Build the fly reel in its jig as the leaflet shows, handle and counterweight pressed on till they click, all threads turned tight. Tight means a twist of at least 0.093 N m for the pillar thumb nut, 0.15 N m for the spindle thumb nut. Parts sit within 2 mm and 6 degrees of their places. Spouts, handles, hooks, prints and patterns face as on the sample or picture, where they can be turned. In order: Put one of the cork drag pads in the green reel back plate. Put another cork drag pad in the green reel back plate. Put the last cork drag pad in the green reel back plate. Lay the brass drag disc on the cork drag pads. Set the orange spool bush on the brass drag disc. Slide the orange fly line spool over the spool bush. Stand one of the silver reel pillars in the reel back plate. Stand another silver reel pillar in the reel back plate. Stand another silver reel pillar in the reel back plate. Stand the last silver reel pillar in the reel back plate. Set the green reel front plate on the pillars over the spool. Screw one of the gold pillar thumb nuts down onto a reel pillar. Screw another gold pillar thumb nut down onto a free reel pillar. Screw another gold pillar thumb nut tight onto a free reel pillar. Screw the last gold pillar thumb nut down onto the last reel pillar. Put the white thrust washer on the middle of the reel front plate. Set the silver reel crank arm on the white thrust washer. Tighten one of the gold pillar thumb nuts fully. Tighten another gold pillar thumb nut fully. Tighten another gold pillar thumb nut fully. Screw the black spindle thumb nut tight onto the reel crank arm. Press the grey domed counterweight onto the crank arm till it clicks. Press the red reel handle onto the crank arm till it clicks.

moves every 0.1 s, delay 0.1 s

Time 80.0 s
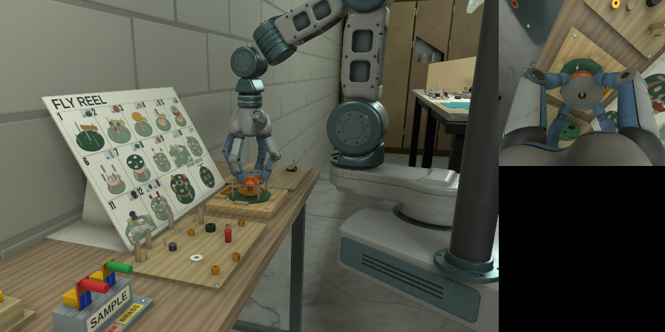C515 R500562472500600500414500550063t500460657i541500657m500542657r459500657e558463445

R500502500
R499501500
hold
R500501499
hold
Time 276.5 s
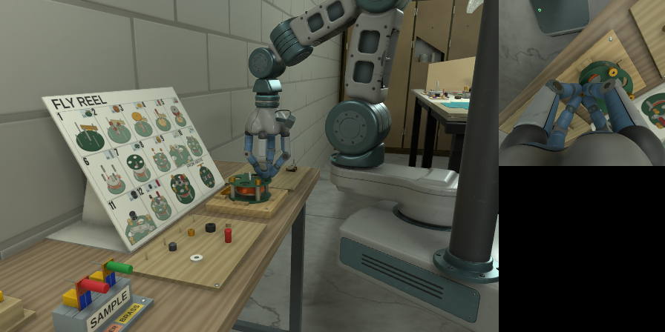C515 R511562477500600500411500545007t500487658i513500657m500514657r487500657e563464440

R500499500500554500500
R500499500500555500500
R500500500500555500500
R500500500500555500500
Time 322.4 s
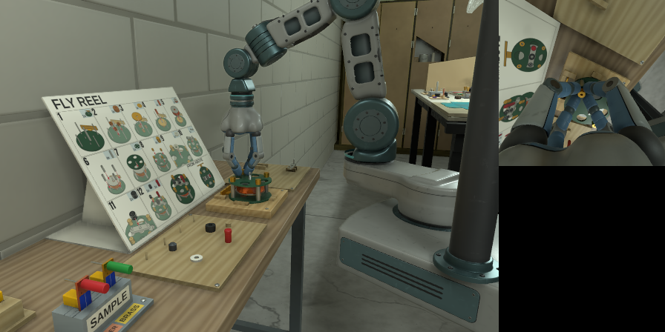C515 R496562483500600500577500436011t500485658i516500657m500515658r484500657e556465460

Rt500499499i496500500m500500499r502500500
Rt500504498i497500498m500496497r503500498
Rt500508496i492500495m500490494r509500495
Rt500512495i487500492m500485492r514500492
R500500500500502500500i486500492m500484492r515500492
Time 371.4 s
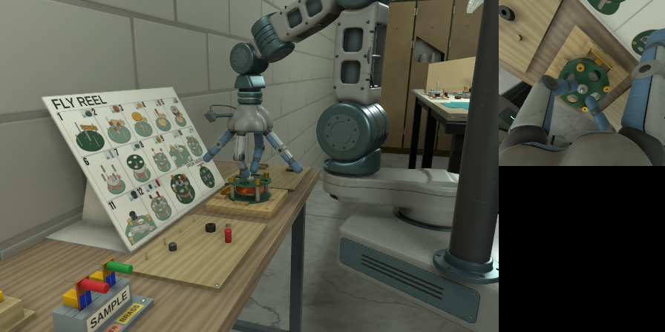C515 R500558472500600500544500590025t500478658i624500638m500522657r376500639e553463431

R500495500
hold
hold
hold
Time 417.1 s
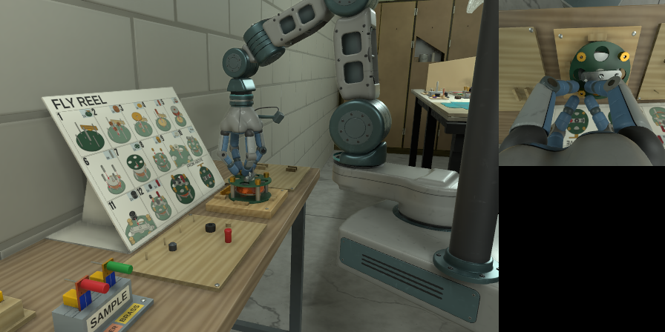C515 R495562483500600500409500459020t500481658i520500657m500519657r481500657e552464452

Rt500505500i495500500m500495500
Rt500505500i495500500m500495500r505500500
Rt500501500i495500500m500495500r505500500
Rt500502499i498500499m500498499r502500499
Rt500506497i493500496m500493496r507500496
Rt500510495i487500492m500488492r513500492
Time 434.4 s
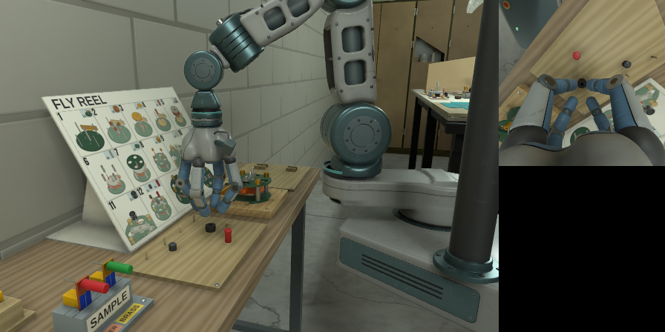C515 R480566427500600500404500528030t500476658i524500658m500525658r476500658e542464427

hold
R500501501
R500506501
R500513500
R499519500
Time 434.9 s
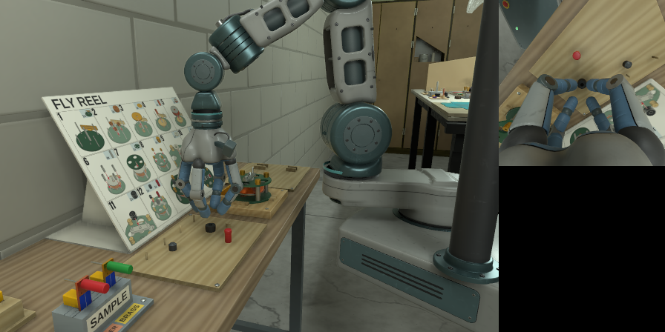C515 R480568427500600500404500528030t500476658i524500658m500525658r476500658e540464427

R500522500
R501518500
R500511500
R500505500
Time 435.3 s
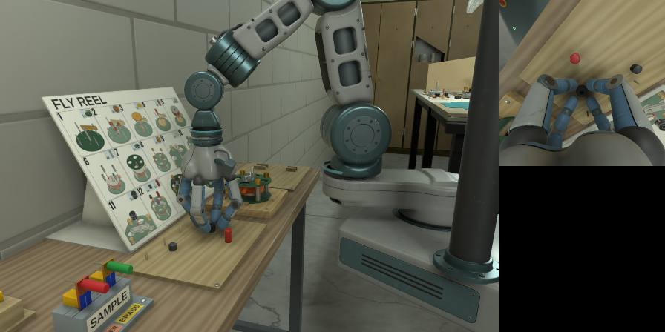C515 R480576427500600500404500528030t500476658i524500658m500525658r476500658e535465427

hold
Rr499500500
hold
Rt500506500i495500500m500494500r506500500
Rm500490500
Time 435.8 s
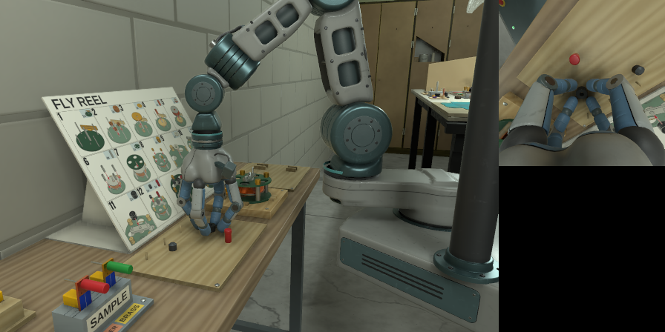C515 R480576427500600500404500528030t500476658i524500658m500524658r476500658e535465427

Ri495500500m500494500
Rt500506500i494500500m500494500r506500500
Rt500501500i495500500m500500499r506500500
Rt500502499i498500499m500496499r503500499
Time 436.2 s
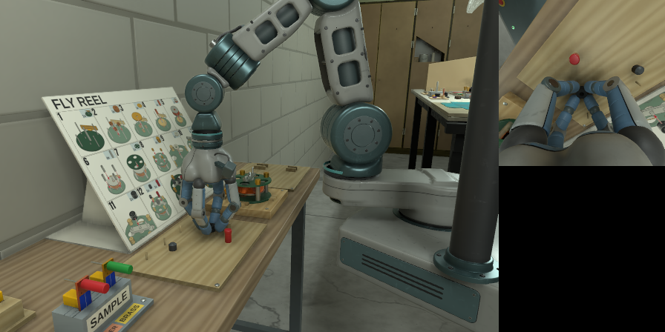C515 R480576427500600500404500528018t500481659i519500658m500519658r482500659e535465427

Rt500505497i494500496m500491496r507500496
Rt500508496i489500494m500487494r511500494
R500501500t500509495i487500493m500486493r513500493
R501496500t500508496i488500494
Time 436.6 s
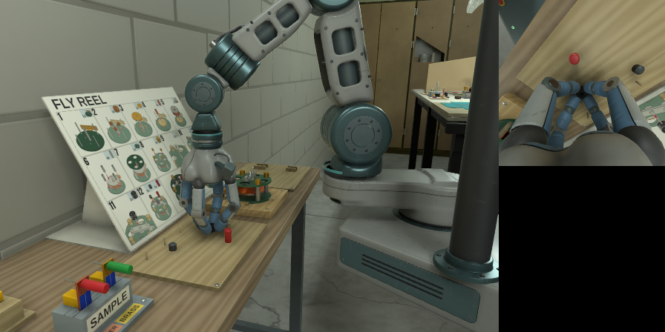C515 R480576427500600501404500529016t500482657i518500657m500517658r483500658e535465427

R501488501m500487494
R502473505500497500500
R505463512500494500500
R510461522500489500500e530496507
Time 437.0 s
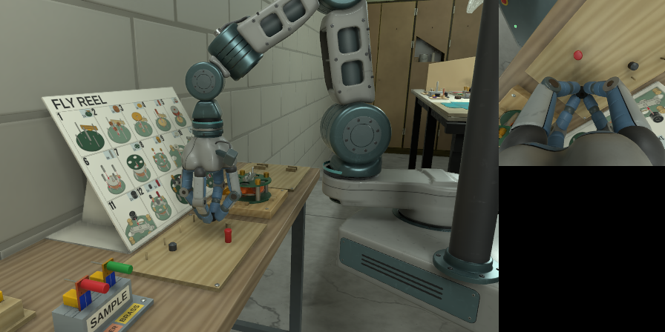C515 R481567429500600500403500524015t500483657i518500657m500517658r483500657e543464429

R514465532500484500500
R516474536500482499500
R517483538500481499500
R517491538500481499500
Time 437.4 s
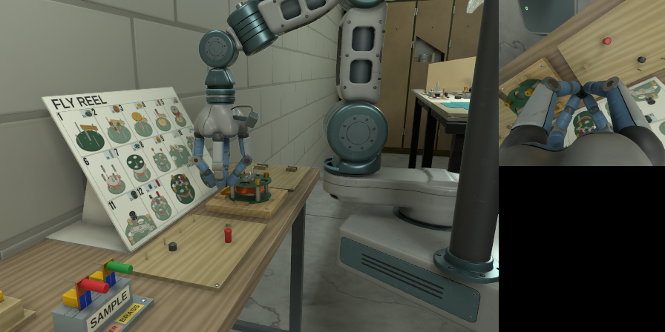C515 R487555444500600500400500499015t500483657i518500657m500517658r483500657e554463434

R517496538500481500500
R517499538500481500500
R516500538500481500500
R516500537500481499500
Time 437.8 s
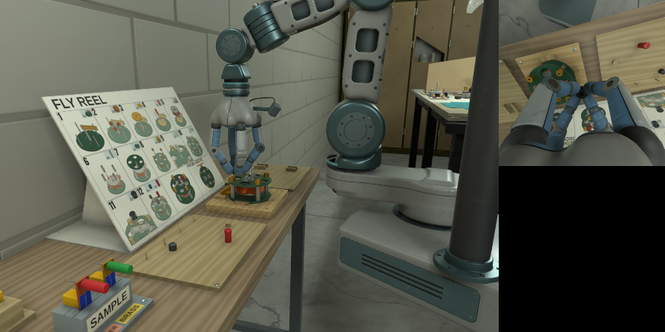C515 R495554460500600500404499472015t500483657i518500657m500517658r483500657e560463441

R516500534501482500500
R512500527501486500500
R508500518500491500500
R504500509500495500500
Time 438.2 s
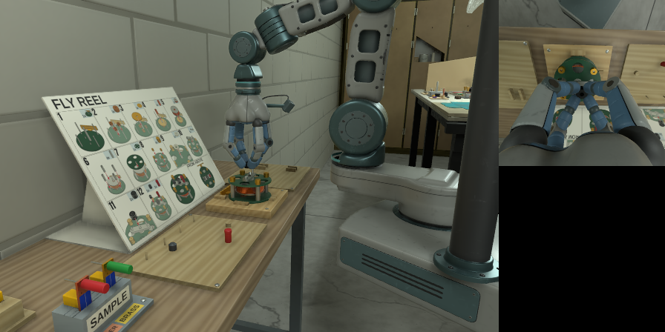C515 R500554471500600500412500452015t500483657i518500657m500517658r483500657e562463445

R501500503
hold
hold
hold
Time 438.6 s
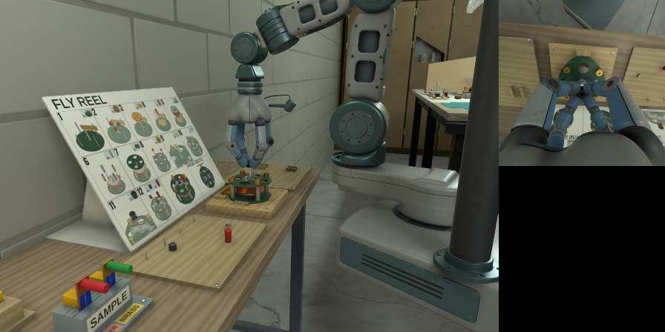C515 R500554472500600500413500451015t500483657i518500657m500517658r483500657e563463446

hold
R500505500
R500510500
R500510500
R500508500
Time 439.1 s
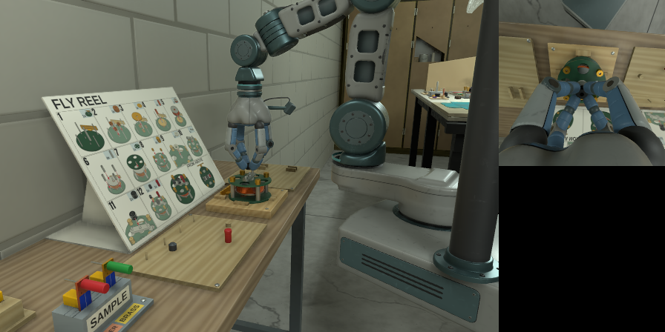C515 R500557472500600500413500451015t500483657i518500657m500517658r483500657e561463446

Rt500507497i489501495m500486493r512501494
hold
hold
R500503500
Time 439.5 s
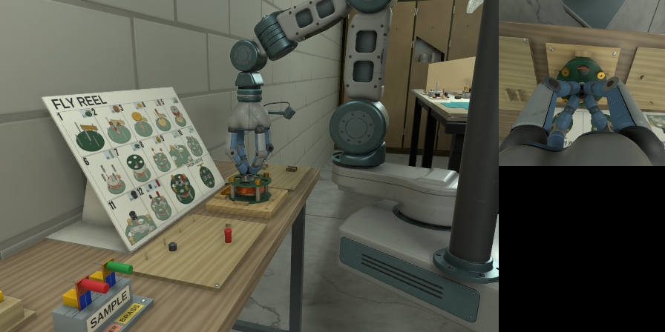C515 R500558472500600500413500451015t500482657i518500657m500517658r483500657e561463446

R500505500
hold
hold
R500502500
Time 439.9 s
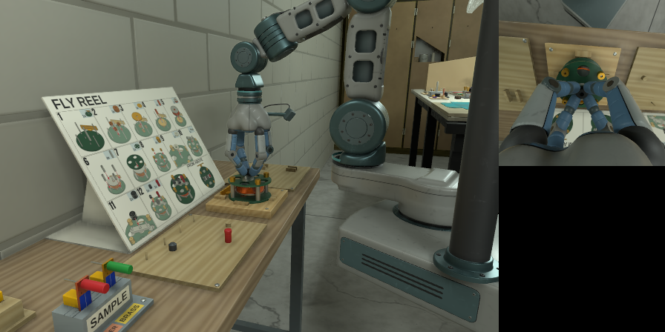C515 R500559472499600500413499451016t500482658i518500657m500517658r483500658e560463447

hold
Rt500505498i491501496m500490495r509501496
Rt500502500i497500499m500497499r503500499
Rt500499500i501500500m500501500r499500500
Rt500497500i503500500m500503500r497500500
Rt500495500i505500500m500505500r495500500
Rt500494500i506500500m500507500r493500500
Rt500496500r495500500
Ri502500500m500503500
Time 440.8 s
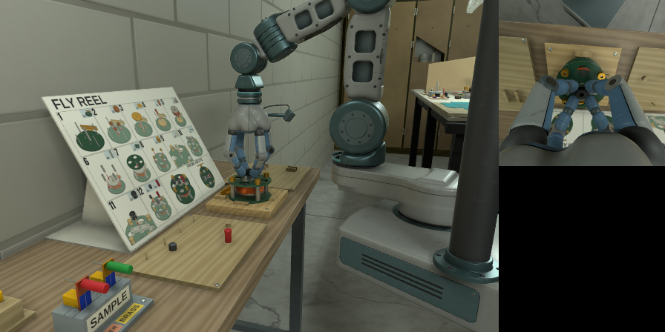C515 R500560472500600500413500451027t500476658i523500657m500523658r477500658e560463447

R500499500
R500495500
R501490500
R501488500
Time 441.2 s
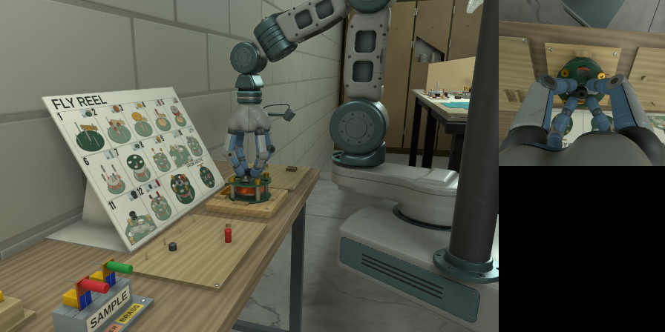C515 R500558472500600500413500451030t500475658i525500657m500525658r475500658e561463446

R500490500
R500494500
hold
hold
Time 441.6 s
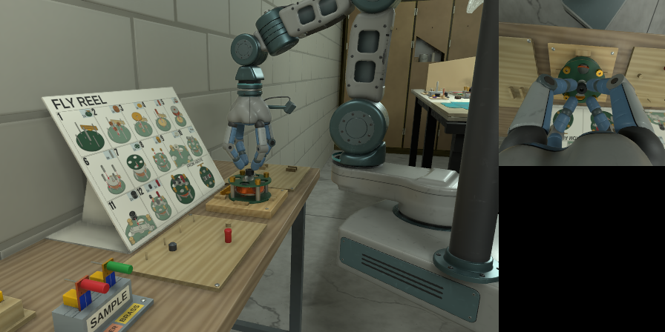C515 R500555472500600500413500451030t500475658i525500657m500525658r475500658e562463446

hold
R500501500500488500500t500505500i495500500m500494500r505500500
R500501500500474500500
R500500500500461500500t500505500i495500500r505500500
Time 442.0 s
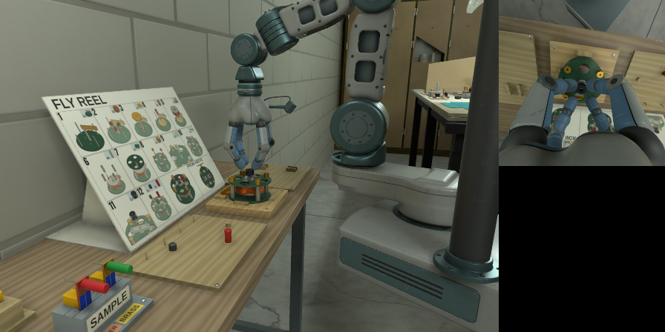C515 R500555472500600500423500436023t500479658i522500657m500521658r478500658e563463447

R500500500500452500500t500505500i495500500m500494500r505500500
R500500500500447500500t500505500i495500500m500494500r505500500
R500500500500446500500t500505500i495500500m500494500r505500500
R500500500500446500500t500505500i495500500m500494500r505500500
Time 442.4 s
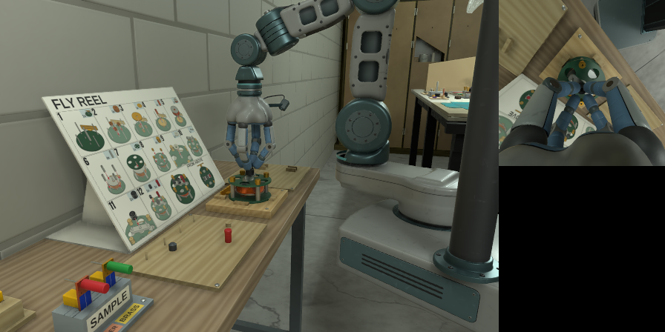C515 R500555472500600500487500401011t500484658i516500657m500515658r484500658e564463451

R500500500500446500500t500505500i495500500m500494500r505500500
R500500500500445500500t500506500i495500500m500494500r505500500
R500500500500447500500t500506500i495500500m500494500r506500500
R500500500500454501500t500506499i494500499r506500499
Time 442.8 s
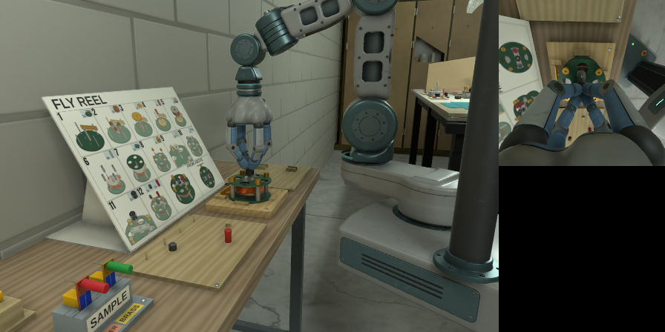C515 R500555472501600500561500421002t500489659i513500658m500511659r487500659e565463455

R500500501500463501500t500505499i493500499m500495498r507500499
R501503500500478500500t500506497i492500496m500490495r509500496
R500506500t500507497i491500496
R500505500m500489495r509500495
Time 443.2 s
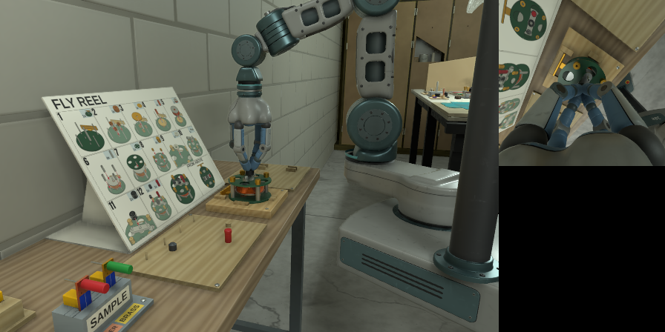C515 R500556472500600500585500447001t500490659i512500659m500510659r488500659e565463457

R500504500t500510495i487500493m500485493r513500493
Rt500511494i486500492m500484492r515500492
Rt500512494i485500492m500483491r516500492
R500504500500502500500t500513493i484500491m500482490r516500491
R500504500500512500500r516500491
R500504500500525500500
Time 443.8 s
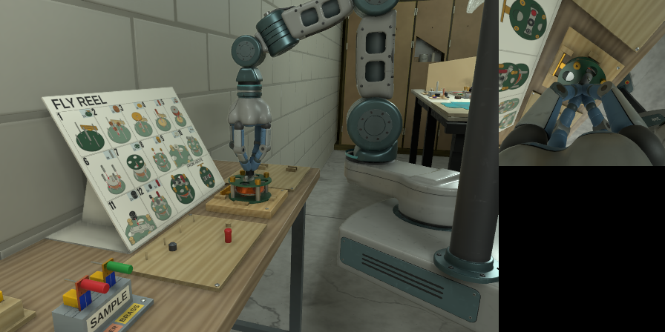C515 R500556472500600500583500445001t500490659i511500659m500510660r489500659e565463456

R500504500500539500500
R500504500500549500500
R500504500500554500500e495500489
R500504500500555500500
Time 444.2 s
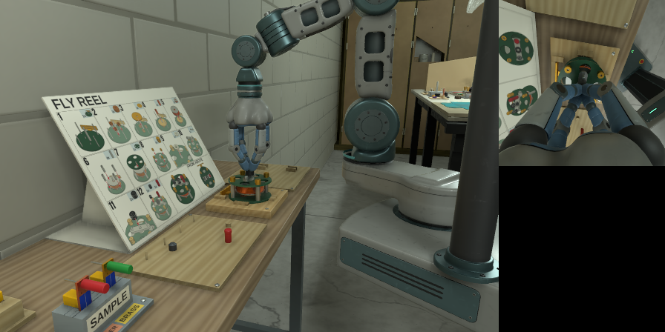C515 R500556472500600500539500408001t500490659i511500659m500510660r489500659e564463453

R500504500500555499500
R500504500500555499500
R500504500500555500500
R500504500500555500500
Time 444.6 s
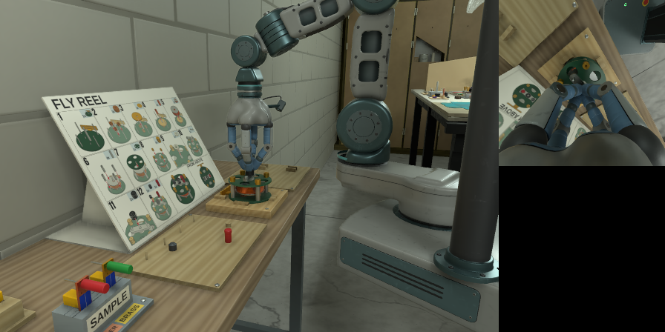C515 R500556472500600500463500407001t500490659i511500659m500510660r489500659e563463449

R500504500500555499500
R500504500500555499500
R500504500500555500500
R500504500500555500500
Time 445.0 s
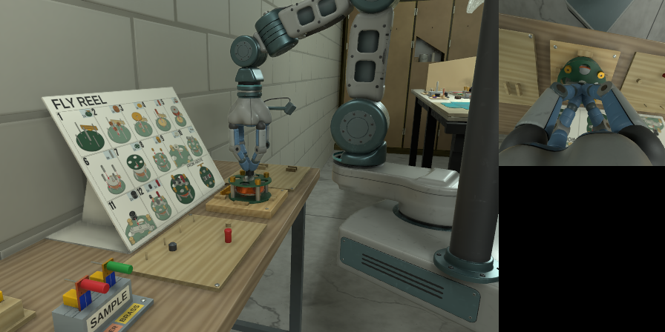C515 R500556472500600500408500461001t500490659i511500659m500510660r489500659e561463445

R500504500500555499500
R500504500500555499500
R500504500500556500500
R500504500500556500500
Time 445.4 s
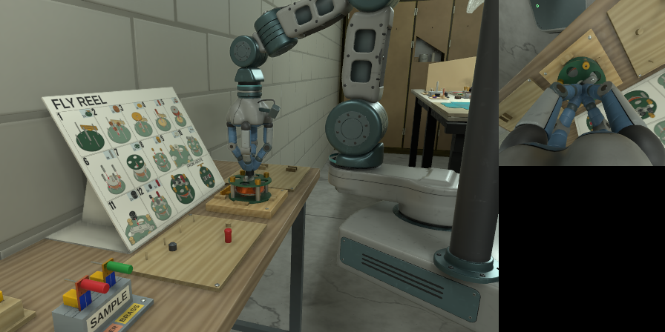C515 R500556472500600500407500538001t500490659i511500659m500510660r489500659e559463440

R500504500500555500500
R500504500500555500500
R500504500499555500500
R500504500499555500500
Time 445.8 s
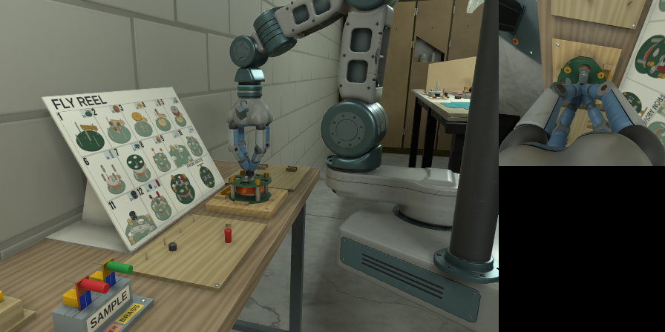C515 R500556472500600501462499592001t500490659i511500659m500510660r489500659e556463436

R500504500500555500500
R500504500500555499500
R500504500500555500500
R500504500500555500500
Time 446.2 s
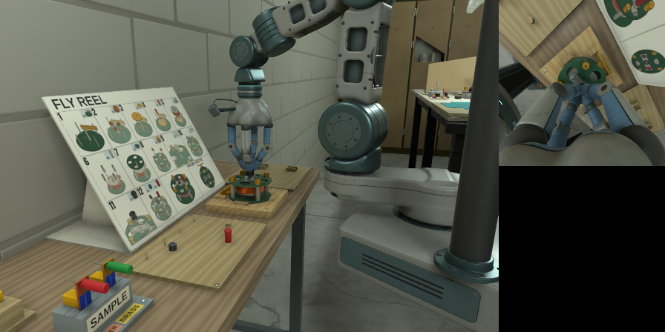C515 R500556472500600500538500592001t500490659i511500659m500510660r489500659e553463432

R500504500500555500500
R500504500500555500500
R500504500500555500500
R500504500500554500500
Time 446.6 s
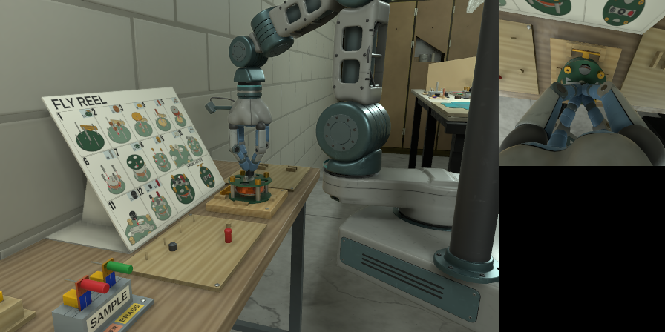C515 R500556472500600500592500538001t500490659i511500659m500510660r489500659e550463428

R500504500500547500500
R500504500500538500500
R500504500500523500500
hold
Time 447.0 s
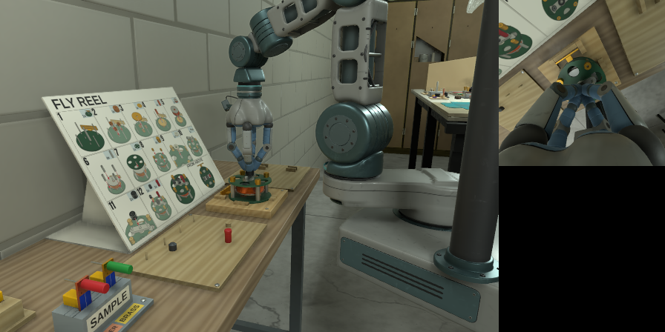C515 R500556472500600500598500478001t500490659i511500659m500510660r489500659e549463427

hold
hold
R500501500
R500498500500499500500
R500497500500489500500
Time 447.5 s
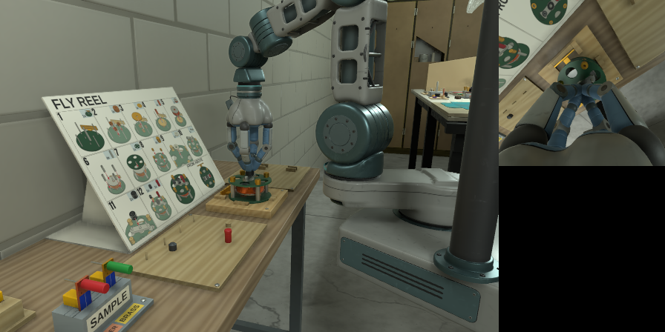C515 R500556472500600500597500475001t500490659i511500659m500510660r489500659e549463427

R500497500500476501500
R500498500500462501500
R500500500500452500500m500483490
R500500500500448500500
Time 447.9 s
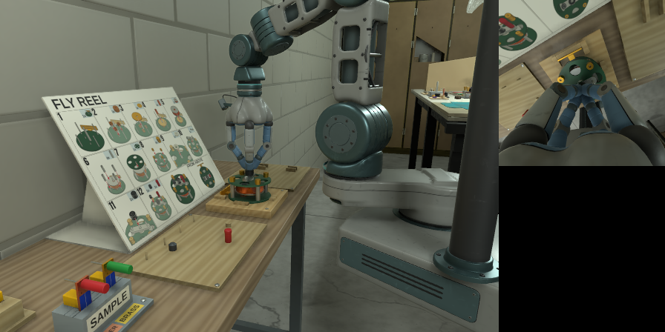C515 R500555472500600500599500517000t500491659i511500659m500509659r489500659e551463428

R500500500500447500500
R501500500500446500500
R500500500500446500500
R500500501500446500500
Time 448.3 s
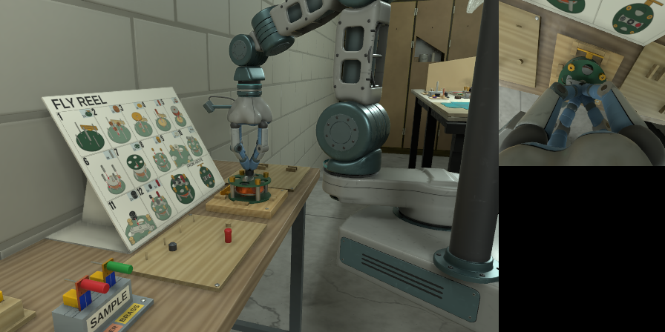C515 R500555472500600500558500581000t500491659i511500659m500509659r489500659e554463431

R500500501500446499500t500509495i488500494m500487493r512500493
R500500500500447499500t500506497i493500496m500492495r507500496
R500500500499447500500
R501500500499446500500t500506497i493500496
